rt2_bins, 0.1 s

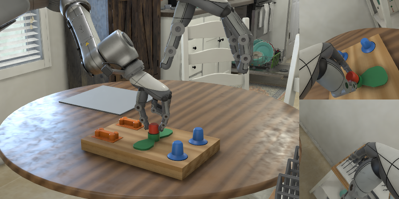R 562 -412 329, -1 0 -100, 87 -50 -1, 104, tips 9 -10 133, 25 112 135, 7 113 135, -11 113 131. L 625 -38 76, 0 0 -100, -78 62 0, 12, tips 15 -30 134, 17 -68 135, 7 -49 67, -12 -46 60. Base. Camera 242 -993 470, 34 89 -30, 93 -36 -1

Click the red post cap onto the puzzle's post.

0 128 128 128 128 128 128 0 128 128 128 128 128 128 128 128 128 128 128 128 129 128 127 128 128 128 255 128 128 128 128 128 128 128 128 128 128 128 128 128 128 128
